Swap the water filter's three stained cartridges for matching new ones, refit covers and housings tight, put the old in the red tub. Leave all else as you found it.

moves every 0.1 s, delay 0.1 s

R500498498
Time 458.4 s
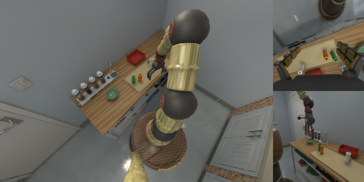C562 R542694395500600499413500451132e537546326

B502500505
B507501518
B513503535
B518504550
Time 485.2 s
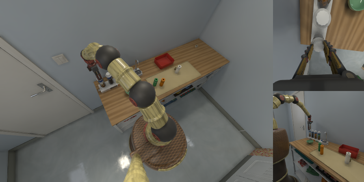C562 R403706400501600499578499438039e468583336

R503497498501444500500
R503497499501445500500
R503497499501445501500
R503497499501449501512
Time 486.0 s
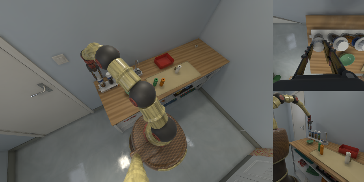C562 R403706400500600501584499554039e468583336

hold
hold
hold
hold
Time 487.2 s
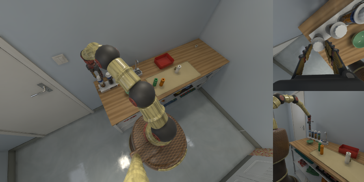C562 R403706401501600501597500475051e467583336

R502498499500552500500
R502498499500552501500
R502498499500552501500
R502498499500552500500
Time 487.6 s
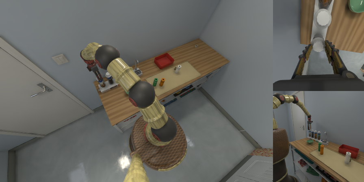C562 R403706401500600500550500414051e468582336

R501498499499552500500
R501498499499548500500
R502498500500530500500
R502498500500511500500
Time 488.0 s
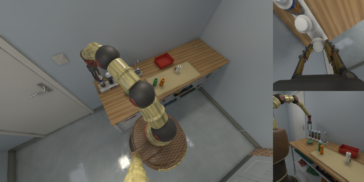C562 R403706401501600499481499402051e467583336

R502498499
R502498499500500500476
hold
hold
hold
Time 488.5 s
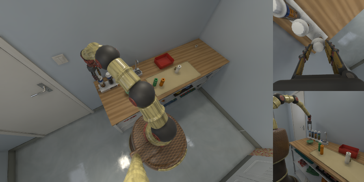C562 R403706401501600499476500403052e467583336

hold
hold
hold
hold
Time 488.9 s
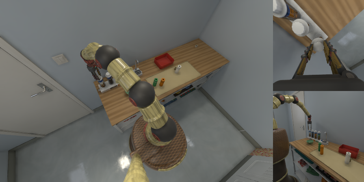C562 R403706401501600499476500403040e467583336

hold
hold
R501498499500496501500
R501498499500478501500
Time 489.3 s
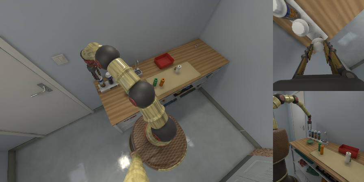C562 R403706401501600499477500403040e467583336

R501498499500458500500
R501498499500450500500
R501498498500448500500
R501498498500447500500
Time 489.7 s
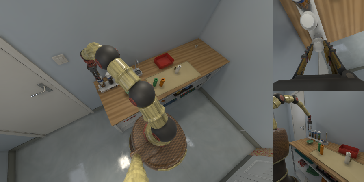C562 R403706401501600500537499407039e467583336

R501498498500447500500
R502498498500448500500
R502498498500448500500
R502498498500447500500
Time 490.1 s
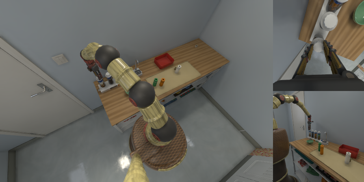C562 R403706401501600500592499460039e467583336

R502498497500447500500
R502498497500447500500
R503498497500451500500
R503496497500469500500
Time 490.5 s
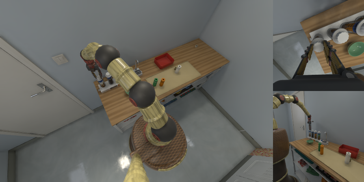C562 R403706400500600500593500537039e468582335

R502495499
R502494500
R502495501
R502495500
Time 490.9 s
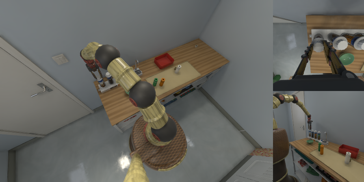C562 R403705401500600500585499553039e468582336

hold
hold
hold
R501493499
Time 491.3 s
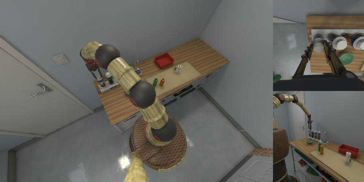C562 R403704401500600500585500553039e468581336

R501486500
R502475500
R502465499
R501453499
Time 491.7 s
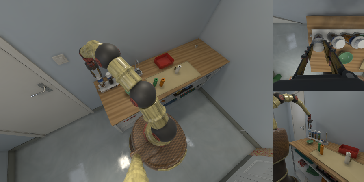C562 R403697400500600501585500553039e470576333

R502446499
R502446500
R502451499
R503461496
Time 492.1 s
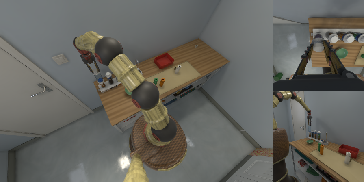C562 R403676401500600501585500553039e474567330

R506471491
R512484482500499500500
R517494473
R522509465500498500500
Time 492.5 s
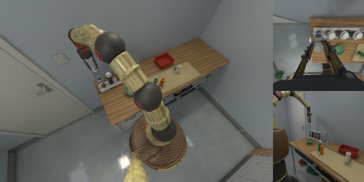C562 R406666395500600501584500554039e479559323

R524522463
R521536468499499500500
R515545477499499500500
R510551485
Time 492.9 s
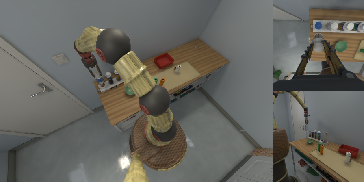C562 R414678382499600501583500555039e480556320

R506553489
R504552491500499500500
R503549493
R503542495
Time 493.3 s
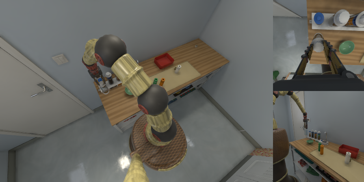C562 R416702377500600500582500557039e475566323

R502534497
R502523498
R502513499500500500520
R501504500
